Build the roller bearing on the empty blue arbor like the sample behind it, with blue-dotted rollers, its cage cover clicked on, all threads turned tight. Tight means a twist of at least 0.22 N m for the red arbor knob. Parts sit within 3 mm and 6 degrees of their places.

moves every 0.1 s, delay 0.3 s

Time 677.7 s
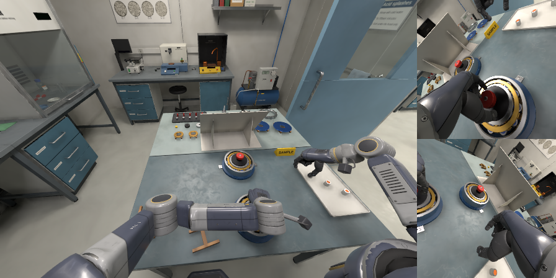C540 R605628344500600500436500577028t515517624i515576626m506543574r490540566l479539559e620593252 L552647311500600500473500404037t515489625i515418626m506457574r490460566l479460559e466610292

Lt500496500i500504500
hold
Lt500496500i500505500
Lt500496500i500505500
Lt500496500i500506500
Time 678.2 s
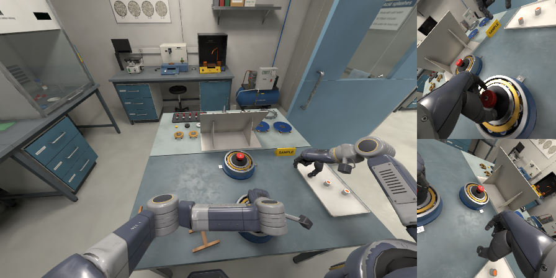C540 R605628344500600500436500577028t515517624i515576626m506543574r490540566l479539559e620593251 L552647311500600500473500404034t515488625i515420626m506457574r490460566l479460559e467610292

Lt500496500i500506500
Lt500496500i500506500
Lt500496500i500501500
Lt500499500i500503500
Lt502477495i503524493m500500498r500500499l500500499
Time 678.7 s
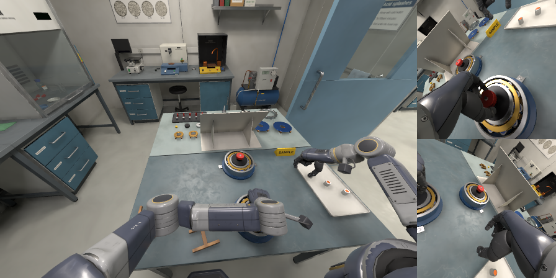C540 R605628344500600500436500577028t515517624i515576626m506543574r490540566l479539559e620593251 L552647311500600500473500404024t515481625i515427626m506457574r490460566l479460559e467610292

Lt505458483i507543480m500500497r500500497l500500497
Lt507446472i510553468m500500497l501500497
Lm500500497r500500497
Li510553468m500500497r500500497l501499498
Lt506450473i511555468m500500497l500500498
Lt506452474i511556467m500500497r500500497l500500498
Li511557467m500500497r500500497l500500498
